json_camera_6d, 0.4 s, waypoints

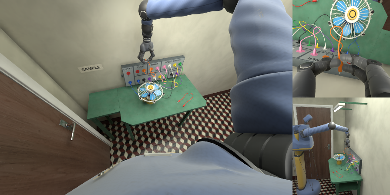R 1 -317 865, -3 57 82, -89 36 -28, 0, tips 0 -13 158, 15 6 159, -15 13 161. Base. Head -12 53. Camera 854, 0 -60 -80
{"arm": {"position": [0.001, -0.317, 0.865], "rotation": [0.450, 0.739, -0.500, -0.892, 0.357, -0.276], "gripper": 0.000, "thumb": [0.000, -0.013, 0.158], "index": [0.015, 0.006, 0.159], "middle": [-0.015, 0.013, 0.161]}, "base": [0.000, 0.000, 0.000], "head": [-0.218, 0.918]}

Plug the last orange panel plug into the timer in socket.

{"arm": {"position": [0.063, -0.290, 0.934], "rotation": [0.327, 0.780, -0.534, -0.945, 0.263, -0.195], "gripper": 0.000, "thumb": [0.000, -0.006, 0.154], "index": [0.015, 0.003, 0.157], "middle": [-0.015, 0.004, 0.157]}, "base": [0.000, 0.000, 0.000], "head": [-0.217, 0.918]}
